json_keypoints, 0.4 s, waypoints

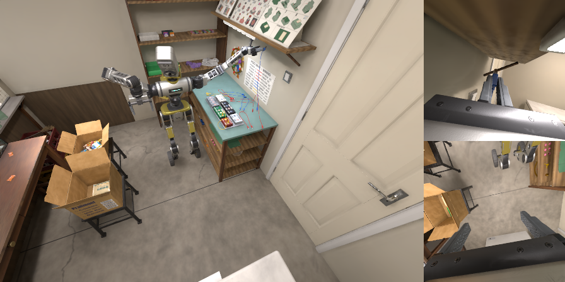R 370 -283 1192, 0 0 -100, 0 100 0, 110. L 165 767 1405, 91 27 32, 28 -96 0, 11. Base. Camera 1380 -213 1882, -62 27 -73, 38 92 2
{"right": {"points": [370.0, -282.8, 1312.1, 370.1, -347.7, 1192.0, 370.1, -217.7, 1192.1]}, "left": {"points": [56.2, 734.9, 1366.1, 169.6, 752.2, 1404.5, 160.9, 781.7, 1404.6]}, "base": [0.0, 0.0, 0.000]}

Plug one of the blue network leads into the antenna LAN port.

{"right": {"points": [369.3, -283.4, 1311.7, 369.3, -348.4, 1191.6, 369.3, -218.4, 1191.7]}, "left": {"points": [27.5, 740.8, 1365.3, 137.5, 770.7, 1404.2, 130.6, 789.5, 1404.1]}, "base": [-0.6, 0.0, 0.000]}
